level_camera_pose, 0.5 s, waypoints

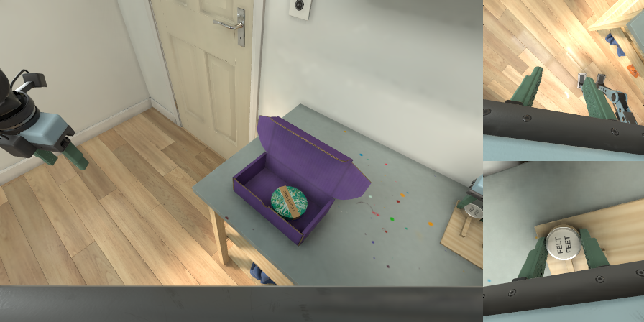R 648 596 322, 12 99 12, 71 0 -71, 47. L -357 369 312, 0 99 13, 99 2 -16, 60. Base. Head 0 50. Camera 616, 0 76 64, 100 0 0
R662649330512599512571500429047 L411592328500599513599502484060 B500500500 E500500

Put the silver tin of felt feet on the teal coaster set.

R662644331512599512571500429040
